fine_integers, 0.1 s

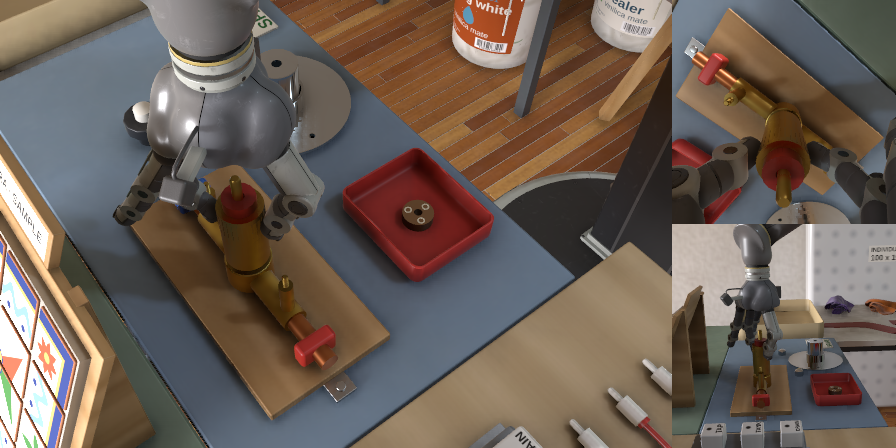R 704 -96 955, 0 0 -100, 58 -82 0, 37, tips 0 -32 175, 30 101 174, 0 28 177, -30 94 176. Camera 890 298 1515, -36 -47 -80, -80 60 0
70371,-9608,95475,-29927,-9484,-2,3678,0,-3173,17531,3034,10140,17431,0,2835,17743,-3034,9398,17596

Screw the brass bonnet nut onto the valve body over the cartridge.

70321,-9685,95466,-31332,-2092,-14,2219,0,-854,16737,3034,10710,17053,0,-715,16252,-3034,9407,17588
